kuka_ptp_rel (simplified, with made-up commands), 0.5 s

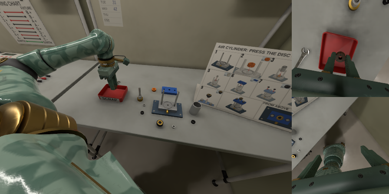R joints 146 45 -102 100 -104 129 -171, 464 -227 264, 0 0 -100, 0 -100 0, 110. L joints 125 94 -101 119 138 -125 11, 379 462 78, 0 0 -100, -85 -53 0, 26. Torso joints 219. Base. Head 42 44. Camera 181 55 396, 54 48 -69, 67 -75 0

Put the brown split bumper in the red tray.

R: PTP_REL {A1 0.01, A2 -0.03, A3 0.03, A4 0.02, A5 0.01, A6 0.01, A7 0.05}
L: PTP_REL {A1 -0.75, A2 1.79, A3 -0.49, A4 -0.61, A5 -2.06, A6 1.36, A7 -3.28}
L: GRIP(0.0)
